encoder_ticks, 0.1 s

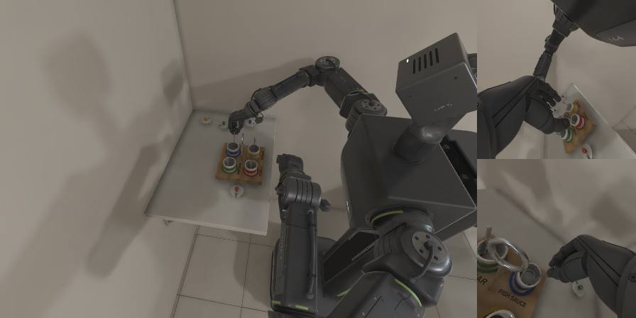R joints 86 78 -95 121 52 -53 59, 507 -305 138, 10 7 -99, 100 -3 9, 0, tips 13 32 105, 18 47 105, 4 42 106, -11 39 103, -23 40 91. L joints 94 53 -78 144 97 -39 -5, 303 -4 280, 16 -36 -92, 13 93 -34, 33, tips 13 -17 104, 18 -62 105, 3 -62 106, -10 -62 102, -23 -64 91. Torso joints 750. Camera 387 398 804, 9 -64 -77, -99 -15 1
3030,2937,969,3427,2638,1447,2722,0,13,32,105,18,47,105,4,42,106,-11,39,103,-23,40,91,3118,2651,1162,3682,3146,1600,1991,33,13,-17,104,18,-62,105,3,-62,106,-10,-62,102,-23,-64,91,750

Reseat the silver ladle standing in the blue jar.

3056,2912,915,3403,2635,1446,2725,0,13,37,104,17,44,104,3,40,105,-11,39,103,-23,40,91,3121,2650,1164,3683,3149,1598,1994,33,13,-17,104,18,-62,105,3,-63,106,-10,-62,102,-23,-64,91,748
